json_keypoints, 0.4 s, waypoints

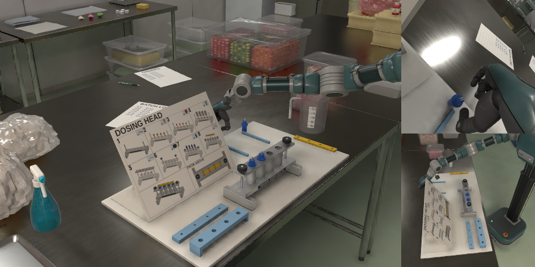R 730 -375 82, 0 1 -100, 97 -25 -1, 29, tips 16 16 107, 16 77 108, 7 43 74, -10 40 66, -21 39 60. Base. Camera 412 1161 861, 21 -87 -45, -97 -23 -1
{"arm": {"points": [730.2, -376.1, 201.9, 706.0, -368.9, 82.1, 753.4, -380.9, 81.8], "thumb": [16.3, 16.3, 107.0], "index": [16.0, 77.1, 107.6], "middle": [6.7, 43.3, 73.9], "ring": [-10.3, 40.2, 65.7], "little": [-21.3, 38.6, 59.7]}, "base": [0.0, 0.0, 0.000]}

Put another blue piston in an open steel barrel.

{"arm": {"points": [729.4, -375.3, 181.5, 709.2, -369.0, 61.6, 748.5, -379.0, 61.4], "thumb": [17.3, 22.3, 106.0], "index": [16.2, 71.2, 107.6], "middle": [6.7, 43.3, 74.0], "ring": [-10.3, 40.2, 65.6], "little": [-20.6, 38.7, 59.0]}, "base": [0.0, 0.1, 0.000]}
